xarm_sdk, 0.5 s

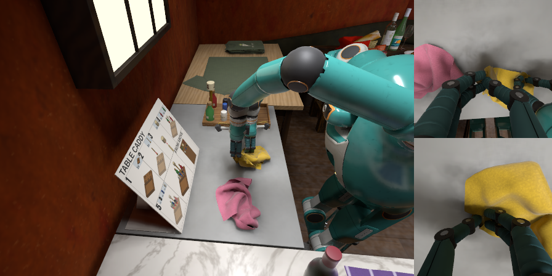R 424 -108 18, -1 3 -100, -18 98 3, 3, tips 0 -11 145, 12 10 146, -12 10 146. L 473 8 89, -1 0 -100, -14 -99 0, 0, tips 0 6 144, 12 -3 147, -12 -1 145. Base. Camera 484 719 711, 11 -78 -61, -99 -11 -4
right.set_servo_cartesian([423.5, -107.9, 17.5, 178.3, -0.4, -169.6])
right.set_gripper_position(22)
right.move_thumb(0.0, -10.6, 145.2)
right.move_index(11.5, 9.9, 146.1)
right.move_middle(-11.5, 9.7, 146.0)
left.set_servo_cartesian([473.5, 8.4, 89.5, 179.9, 0.3, -8.2])
left.set_gripper_position(0)
left.move_thumb(0.0, 6.4, 144.5)
left.move_index(11.5, -3.3, 146.7)
left.move_middle(-11.5, -1.3, 145.4)
base.move(0.0, 0.0, 0.0)

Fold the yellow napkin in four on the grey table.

right.set_servo_cartesian([423.2, -106.6, 14.6, 178.5, -0.5, -169.6])
right.set_gripper_position(0)
right.move_thumb(0.0, -3.9, 145.3)
right.move_index(11.5, 2.1, 146.4)
right.move_middle(-11.5, 3.2, 147.1)
left.set_servo_cartesian([473.8, 8.4, 89.7, 179.9, 0.3, -8.2])
left.move_thumb(0.0, -6.3, 138.2)
left.move_index(11.5, 7.9, 141.2)
left.move_middle(-11.5, 7.6, 141.0)
